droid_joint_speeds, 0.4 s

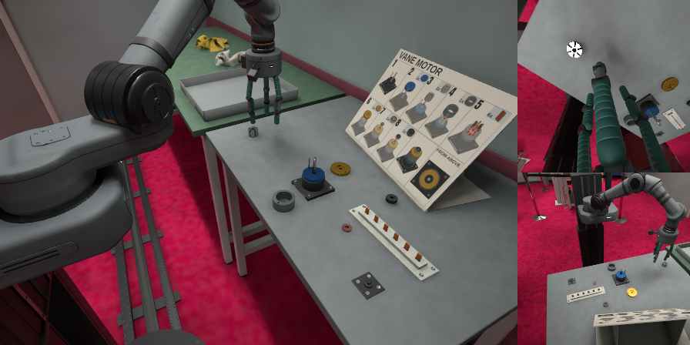R joints -9 -27 51 73 -18 67 -69, 580 297 109, -1 -1 -100, 100 -4 -1, 69. Torso joints 833. Base. Camera 209 -477 535, 32 73 -60, 90 -43 -5

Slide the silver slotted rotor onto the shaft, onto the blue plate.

[-0.40, 0.21, 0.46, -0.66, -0.09, 0.23, 0.23, 0.46, 0.000, 0.000, 0.000, 0.000]
